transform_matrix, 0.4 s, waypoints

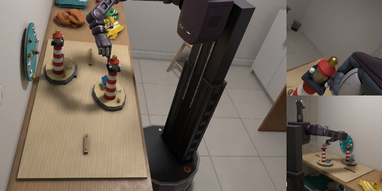R 469 -65 251, -6 33 -94, 4 94 33, 0, tips 18 37 68, 14 40 104, 5 37 63, -9 34 56, -19 32 50. Base. Camera 966 976 1032, -44 -63 -64, -88 45 17
matrix: -0.998 0.040 -0.058 0.469 0.019 0.944 0.329 -0.065 0.068 0.327 -0.943 0.251; gripper: 0.000; thumb: 0.018 0.037 0.068; index: 0.014 0.040 0.104; middle: 0.005 0.037 0.063; ring: -0.009 0.034 0.056; little: -0.019 0.032 0.050
base: 0.000 0.000 0.000

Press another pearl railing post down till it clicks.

matrix: -0.998 0.028 -0.061 0.470 0.007 0.945 0.327 -0.067 0.067 0.325 -0.943 0.264; index: 0.015 0.039 0.104; little: -0.018 0.032 0.050
